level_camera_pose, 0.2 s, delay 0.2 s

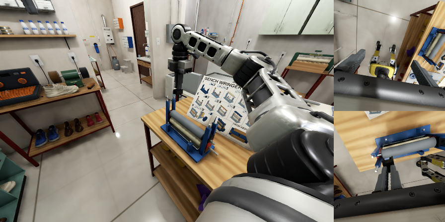R 56 206 516, 0 100 -1, 60 -1 -80, 8. L -245 -37 180, 0 100 0, 77 0 64, 110. Base. Head -40 34. Camera 493, 0 57 82, 100 0 0
R514551379500600499560499420008 L439491295500600500577500564110 B500500500 E500500

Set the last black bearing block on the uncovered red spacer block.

R514551379500600499560499420005 B548500500
